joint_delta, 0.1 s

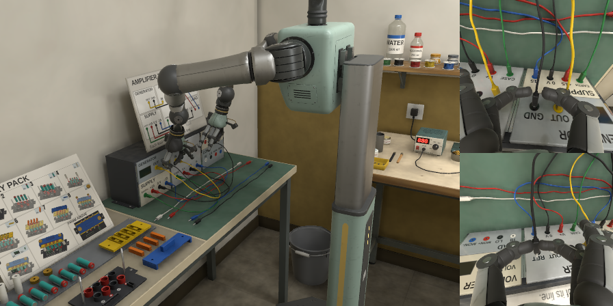R joints 87 33 -112 101 -55 -17 64, 552 -118 165, 24 13 -96, -2 99 13, 5, tips 0 -13 129, 23 77 145, 0 10 130, -23 77 146. L joints 82 24 -110 83 -57 -15 55, 609 117 132, 24 -4 -97, 5 100 -3, 14, tips 0 17 129, 23 -102 129, 0 -14 131, -23 -103 129. Torso joints 931. Base. Camera -407 1434 815, 46 -81 -36, -88 -48 -3

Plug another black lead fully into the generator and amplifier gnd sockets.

R500500500500500500500495t500508495i500500500m500487493r500500500 L500501500502500500500490t500494500i500500499m500505500r500501500 B500500500
